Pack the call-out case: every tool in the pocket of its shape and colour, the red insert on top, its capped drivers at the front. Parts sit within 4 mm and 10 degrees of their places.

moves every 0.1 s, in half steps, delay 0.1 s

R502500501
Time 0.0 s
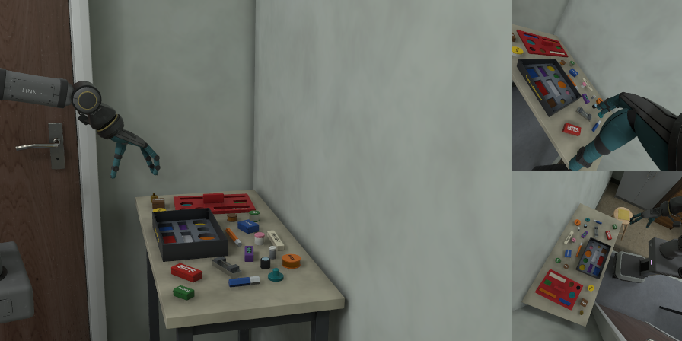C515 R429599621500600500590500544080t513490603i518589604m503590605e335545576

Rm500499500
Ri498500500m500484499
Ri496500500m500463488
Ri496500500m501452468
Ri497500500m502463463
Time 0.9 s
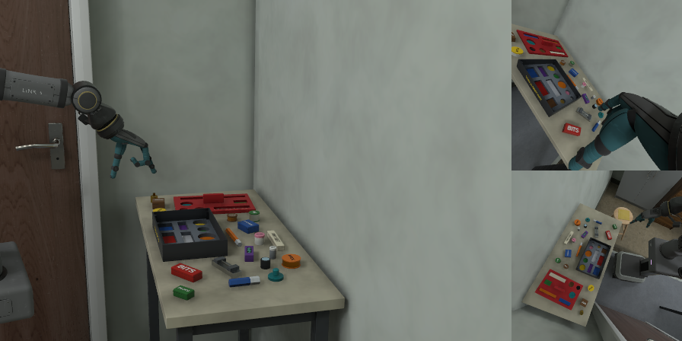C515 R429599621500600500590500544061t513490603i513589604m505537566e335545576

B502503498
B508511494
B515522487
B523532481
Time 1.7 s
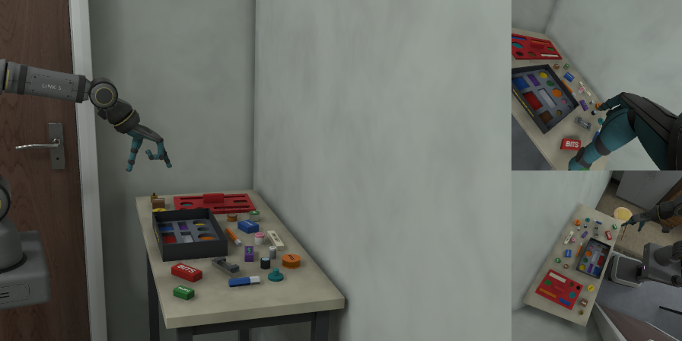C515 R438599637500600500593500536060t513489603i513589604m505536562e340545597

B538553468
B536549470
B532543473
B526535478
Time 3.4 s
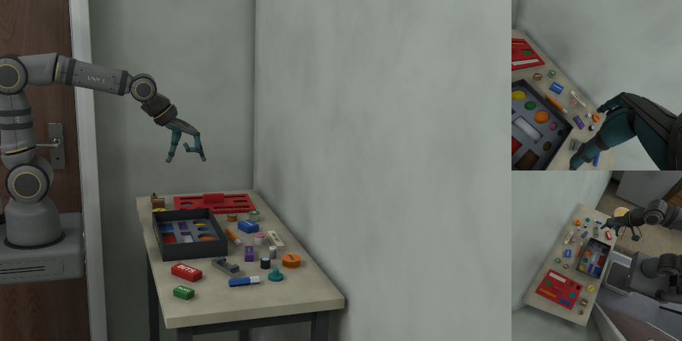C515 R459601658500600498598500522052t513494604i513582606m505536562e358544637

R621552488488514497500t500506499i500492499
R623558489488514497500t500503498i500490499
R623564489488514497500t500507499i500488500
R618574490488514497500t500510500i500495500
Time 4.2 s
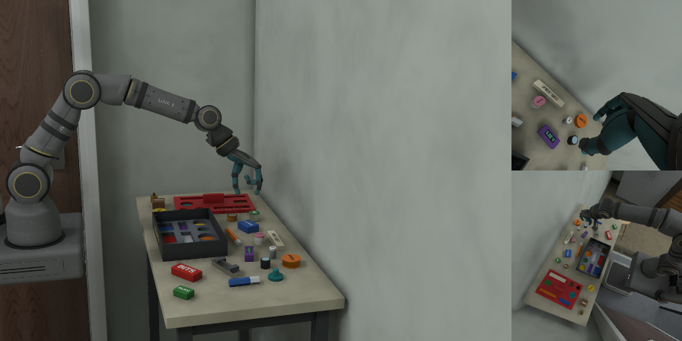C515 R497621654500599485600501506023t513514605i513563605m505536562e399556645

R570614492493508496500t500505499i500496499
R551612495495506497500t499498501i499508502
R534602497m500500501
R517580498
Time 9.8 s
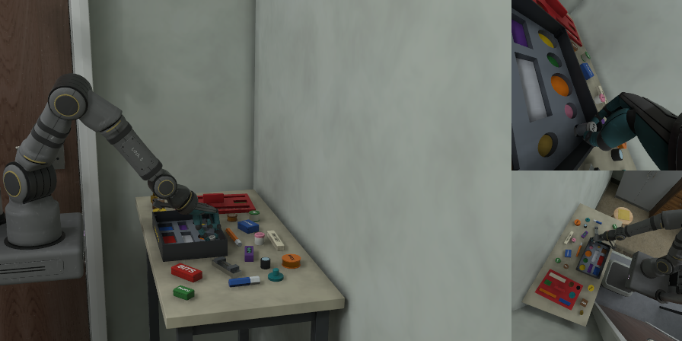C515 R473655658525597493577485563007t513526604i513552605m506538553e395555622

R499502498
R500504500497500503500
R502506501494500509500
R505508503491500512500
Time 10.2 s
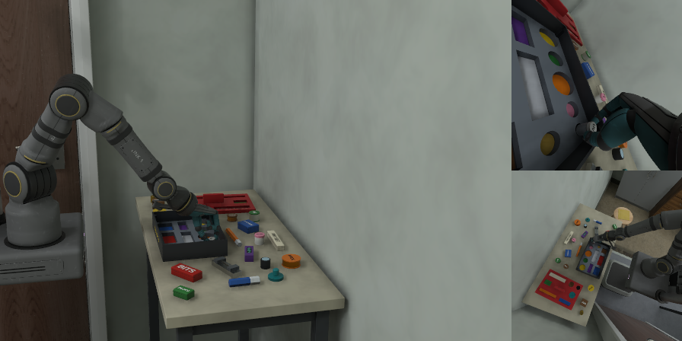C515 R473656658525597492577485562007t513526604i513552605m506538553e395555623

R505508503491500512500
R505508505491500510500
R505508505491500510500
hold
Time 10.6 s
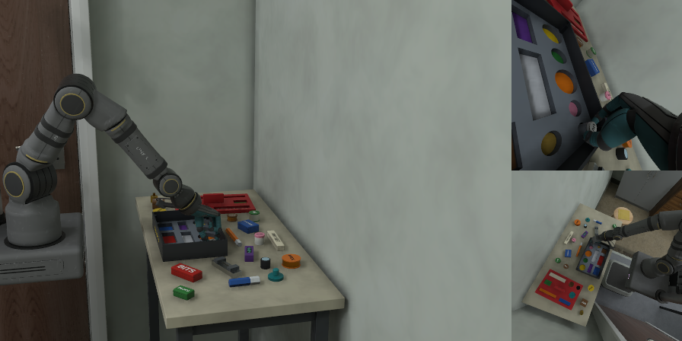C515 R473658658518598487577494563007t513526604i513552605m506538553e397555626

hold
hold
hold
hold
R501500498t500507498i501493498
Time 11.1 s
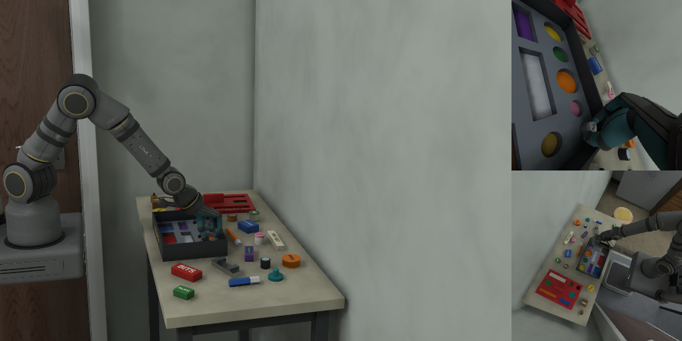C515 R474658658515598485578498563007t513526604i513552605m506538553e398556628

R501502498t500502499i500497499
Rt500499500i500501500
R500498500t500499500i500501500
Rt500498500i500502500
R500490500t500498500i500502500
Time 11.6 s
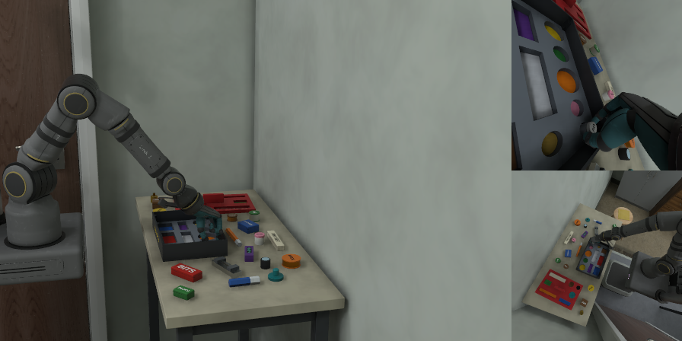C515 R474658658515598485577498563009t513524604i513554605m506538553e398556628

R500476500t500497500i500503500
R504458499500502500500t500498500i500503500m500499502
R522452495499514502500m500499505
R541458492499530502500m500498506
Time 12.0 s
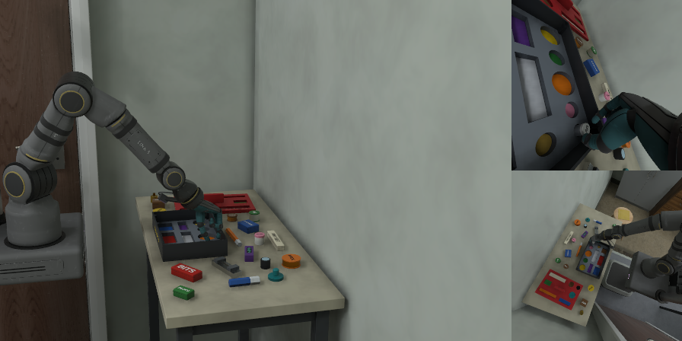C515 R474654658515598484578498563013t513521604i513557605m506538554e396554627

R561472489499546502500m500499506
R571484488499556502500m500500505
R578494487499560502500
R580502486498560499500
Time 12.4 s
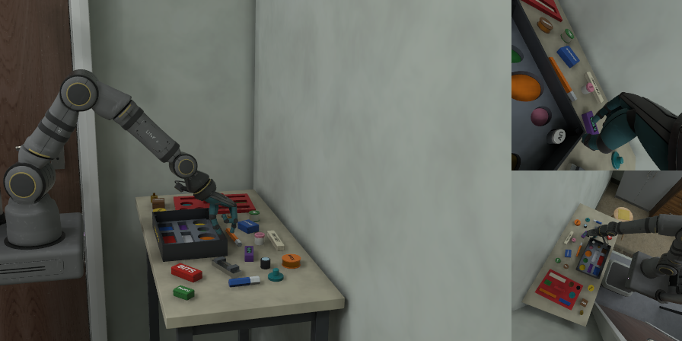C515 R484649656508598481592500539013t513521604i513558605m506536561e396554639

R574512486498554499500
R563520490498548499500
R544528491498534499500
R528530495498522499500
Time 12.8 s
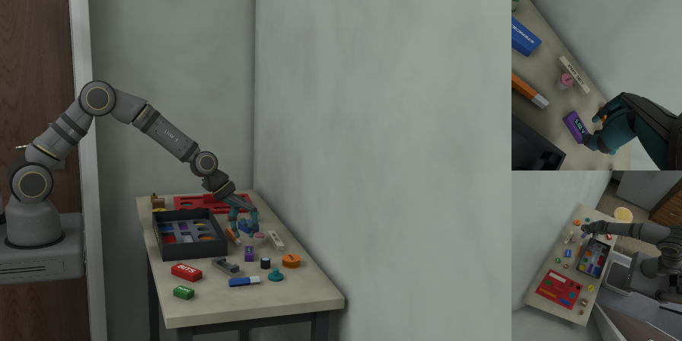C515 R496652654501598480600501508013t513521604i513558605m506537562e403561654

R514522495
hold
hold
hold
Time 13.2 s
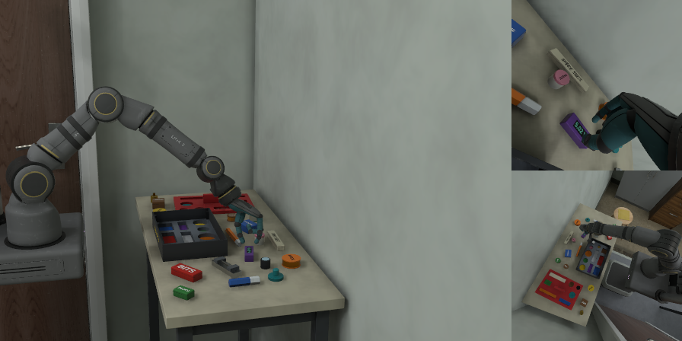C515 R499655654500598479600501501013t513521604i513558605m506537562e406566659

hold
hold
Rt500495501i500505500
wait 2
Rt500498500
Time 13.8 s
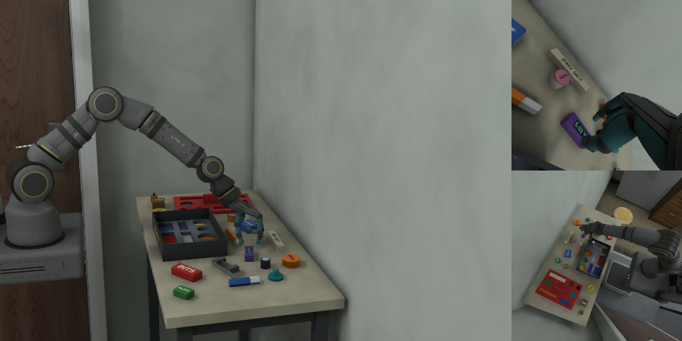C515 R499655654500598479600501501019t513518605i513562605m506537562e406566659

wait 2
R500504500
R498516499
R499526498
R499532498
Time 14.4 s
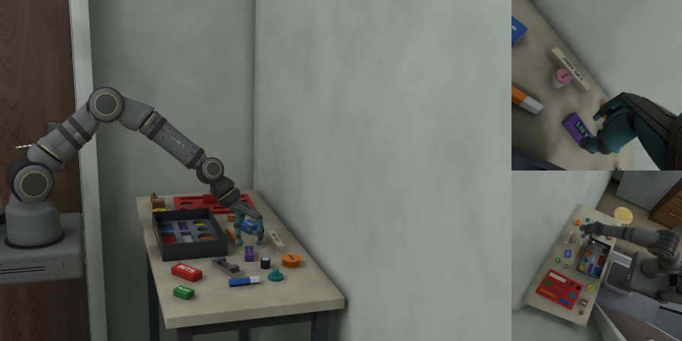C515 R498657654500598479600501501021t512516605i513563605m506537562e407567659

R501528498501500498500
R500524500
R500516500
hold
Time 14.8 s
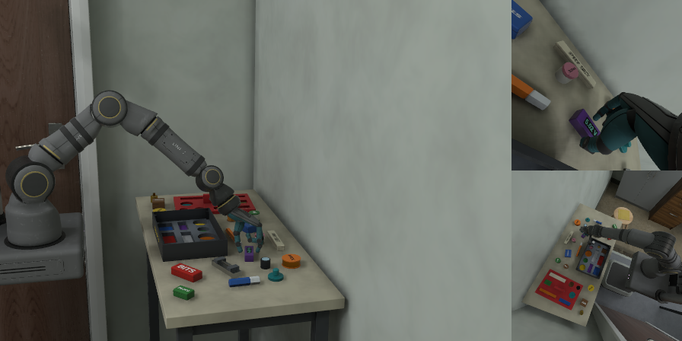C515 R498662653500598479600500501021t512516605i513563605m506537562e408569660

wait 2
Rt500504500i500497500
Rt500506500i500495500
Rt500506500
Rt500505500i500495500
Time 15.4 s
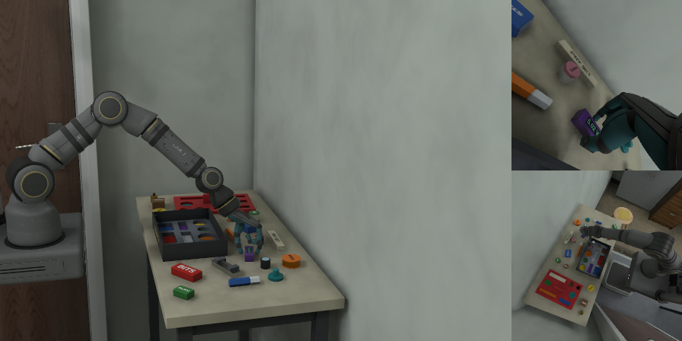C515 R498662654500598479600500501017t513519605i513561605m506537562e409570661

Rt500505500i500495500
Ri500495500
Rt500502499i500497499
Rt501506498i501494498m500500499
Rt501510497i501490497m500500497
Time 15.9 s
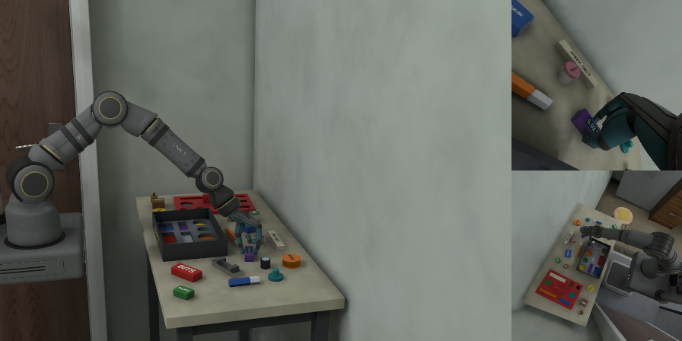C515 R498662654500598479600500501011t513523605i513556606m506537562e409570661

Rt501511497
R500496500t501511497i501490497m500500497
R497478503m500500497
R489456510
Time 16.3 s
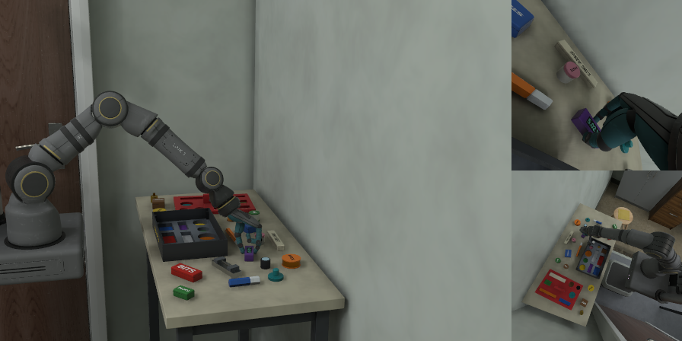C515 R498662654500598479600500501010t513524604i513556605m506537559e409570661

R470434527498496499500m500500497
R449426546496494501500
R426430569496490501500
R412442584496488501500m500500498
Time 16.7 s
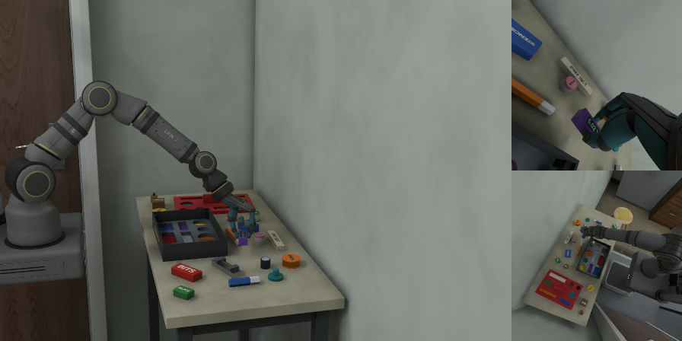C515 R492651659501597478600500504010t513524604i512556605m506537556e402563662

R401458594494486500500
R396472599494486500500
R393486602494486500500t500510497m500501498
R393498602494486500500
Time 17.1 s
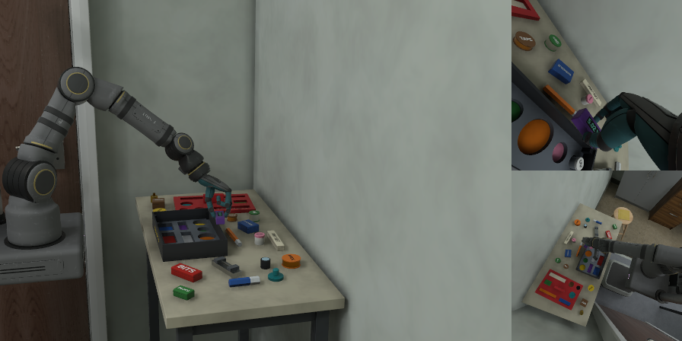C515 R475644676504597475599499512010t513524604i512556605m506537554e386556667

R395512601494486500500
R398526595494486500500
R412542582494488500500
R429552566496490499500
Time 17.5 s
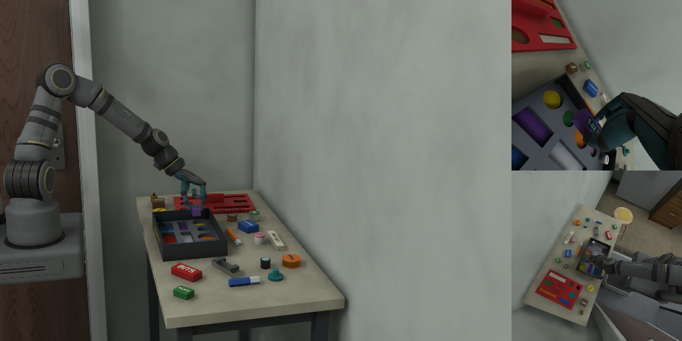C515 R457646694507596472598500521010t512524604i512556605m506538552e372555672

R456552542498494499500
R475546523
R492530508
hold
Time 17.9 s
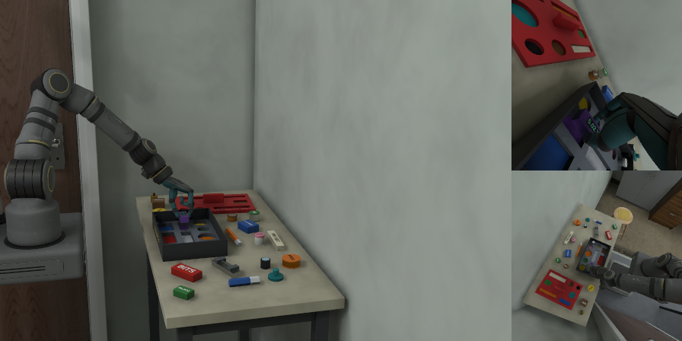C515 R449655701508595470597500524010t512524604i512556605m506538552e366559680

hold
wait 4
R503498497
hold
hold
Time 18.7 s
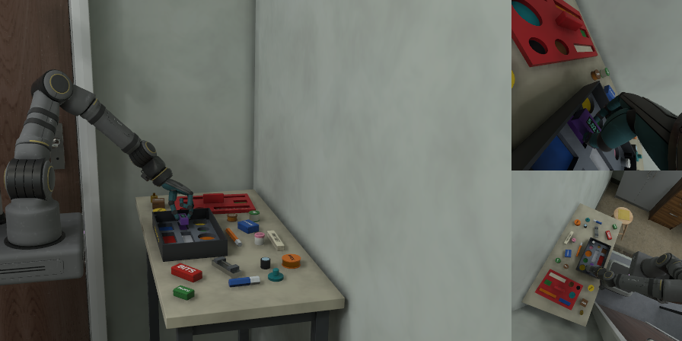C515 R449656701508595470597500525010t512524604i512556605m506538552e366560681

hold
R501504498500498500500
R499510498
R499514498
R501514498
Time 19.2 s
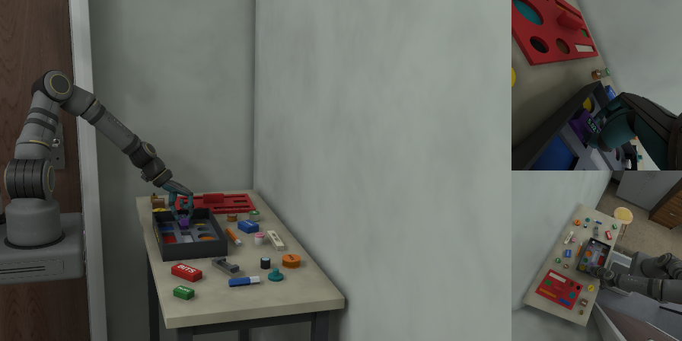C515 R449657701508595470597500525010t512524604i512556605m506538552e366561681

R500510500
R502506501
R500506500504500501500
R503506497508500502500
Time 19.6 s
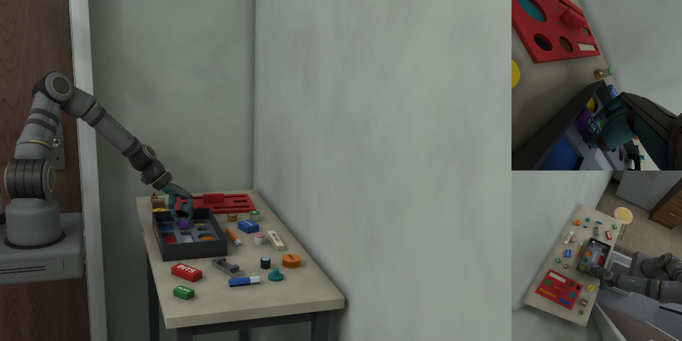C515 R449659701508595470597500525010t512524604i512556605m506538552e366562683

R502508494513500505500
R504506493515500506500
R502502494514500504500
hold
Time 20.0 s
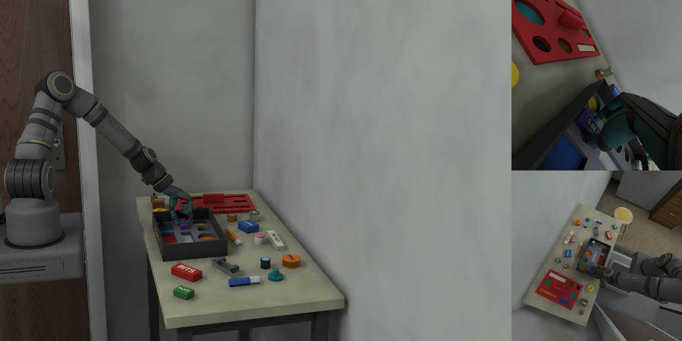C515 R449661701506597478597500525010t512524604i512556605m506538552e368561682

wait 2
R502500499
Rt500508498i501492498
Rt500503500i500497500
R501500498t500499500i500501500
Rt500499500i500501500
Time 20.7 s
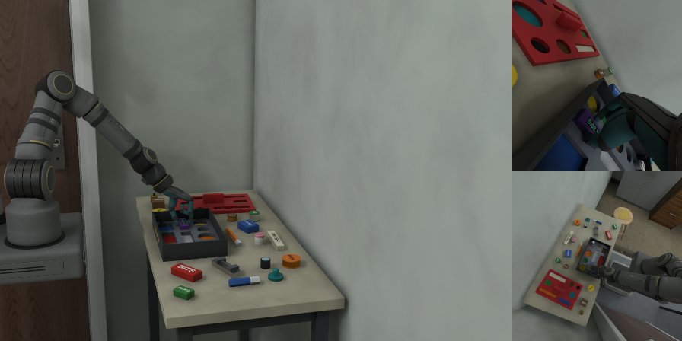C515 R449661701506598480597500525011t512523604i512556605m506538552e369560681

R501498498t500498500i500502500
Rt500498500i500502500
R501492498t500494500i500505500m500500502
R501472498i500504500m500499505
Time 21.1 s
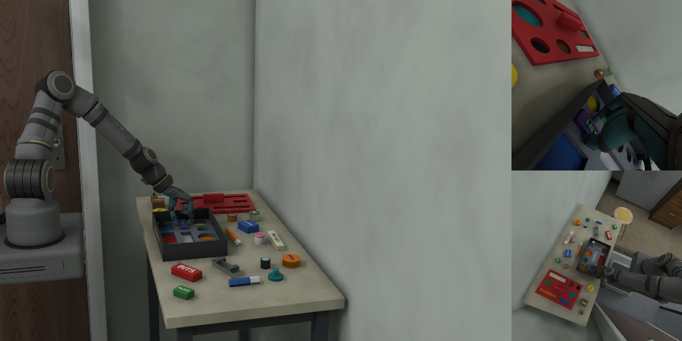C515 R449660701506598480597500525014t512521604i512559605m506538552e368560681

R499452504500498500500
R486438529506492502500m500500505
R472438561511486505500t501499500m499500505
R455450594517478507500m499500505
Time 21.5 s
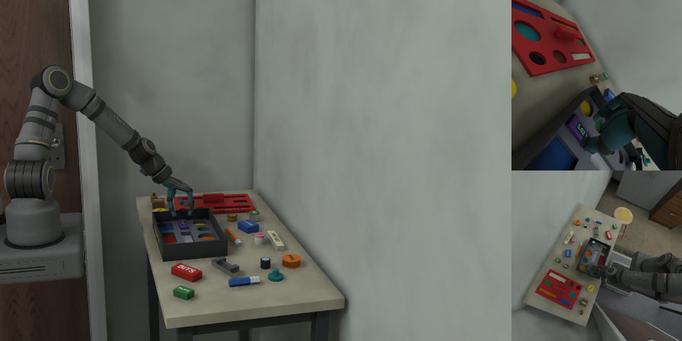C515 R448652704506598481596500528020t512516604i512562605m506537558e367556676

R446464612520474509500
R441478621522470510500
R438486624524470512500
R438494626524470512500
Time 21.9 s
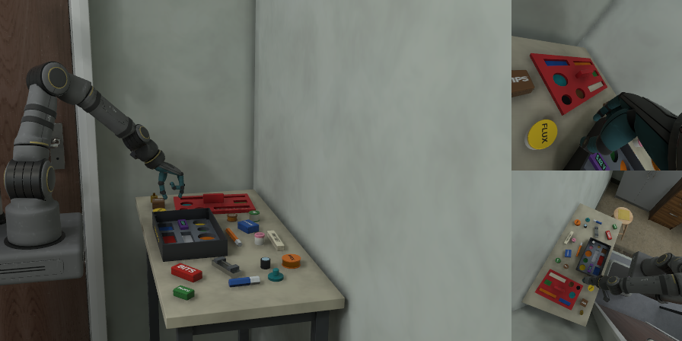C515 R438646724503600494590500543021t513516604i512563605m505537562e367553671

R438502626522470512500
R440510625521470514500
R441516623521470516500
R448524610519474515500
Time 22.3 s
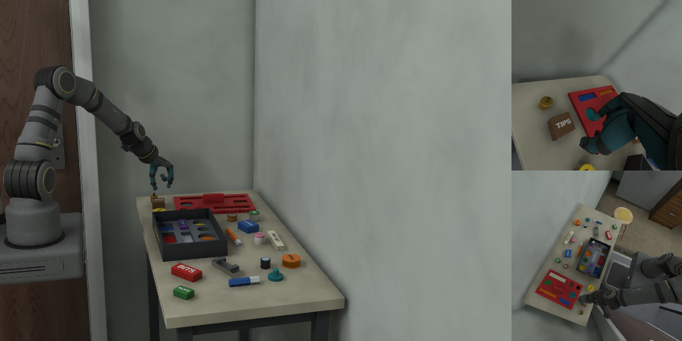C515 R427647747495600506581500559021t513516604i512563605m505537562e371555673

R457530594517478513500
R470534567512484509500
R481532541509490506500
R491524518505494503500
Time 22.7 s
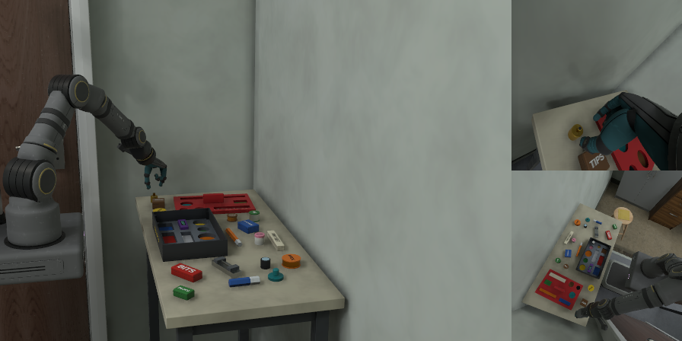C515 R419652763487598513573500569021t513516604i512563605m505537562e378561679

hold
hold
hold
R502510499
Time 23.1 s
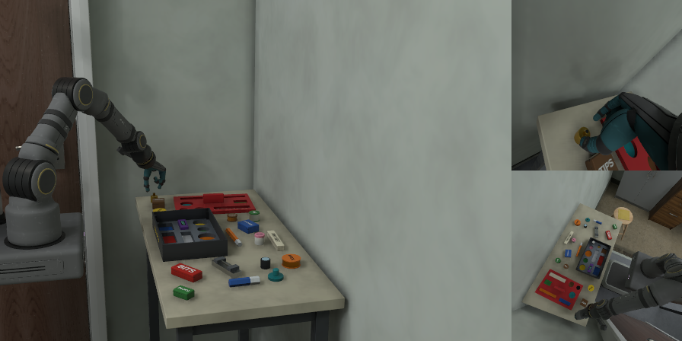C515 R418654765486598515572500570021t513516604i512563605m505537562e380563681

R502522499
R502532499
R501534498
R501528498
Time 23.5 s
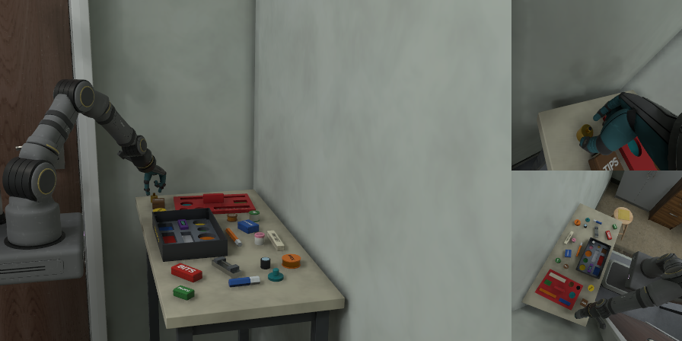C515 R419658765486598515572500570021t513516604i512563605m505537562e380565682

R501520498
hold
hold
hold
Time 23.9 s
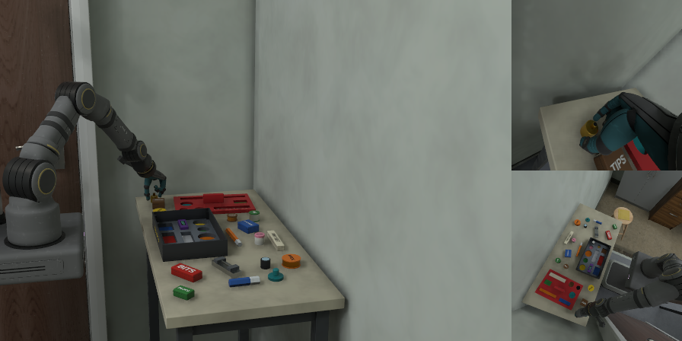C515 R419662765486598515572500570021t513516604i512563605m505537562e381567684

Rt500503500i500497500
Rt500505500i500495500
Ri500495500
Rt500504500i500495500
Rt500504500i500495500
Ri500495500
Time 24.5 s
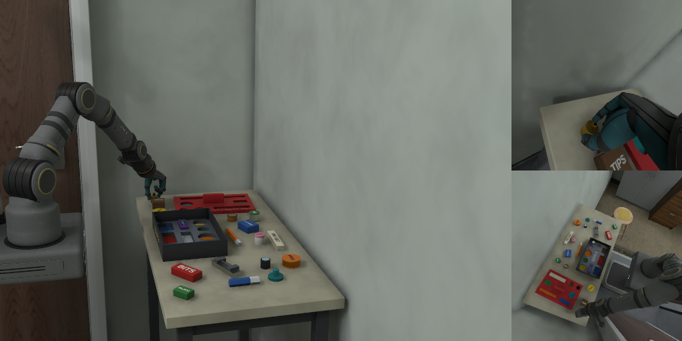C515 R418662765486598515572500570013t513521604i513557605m505537562e381567684

Rt499504500
Rt500503499i501496499
Rt500507498i501492497m500500498
Rt501510497i502489496m500500497
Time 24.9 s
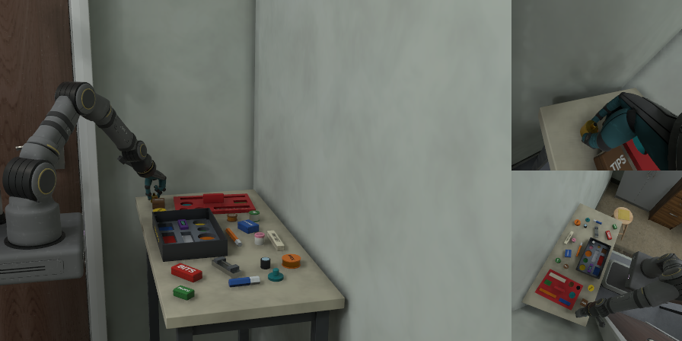C515 R418662765486598515572500570011t513522605i513556606m505537562e381567684

R501496498i501490497
R501478498t501511497m500500497
R503456497
R510436478500502500500m500500497
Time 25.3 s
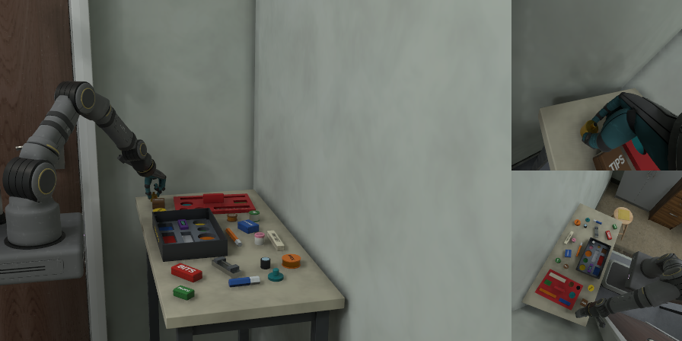C515 R418660765486598515572500570010t513523604i513555605m505537559e381566683

R521430450498502501500
R534442416497504503500
R545458390497504503500i502490497m500500498
R551476375497506503500
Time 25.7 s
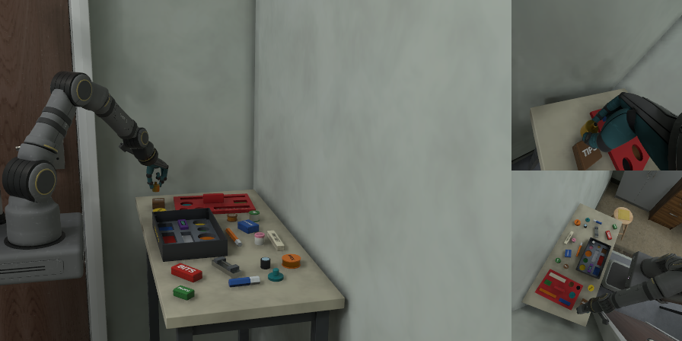C515 R422649755485598514573501569010t513523604i513555605m505537556e381559675

R553484369497506503500
R553490367497506505500m500500498
R554492365495506505500
R556494366495506505500
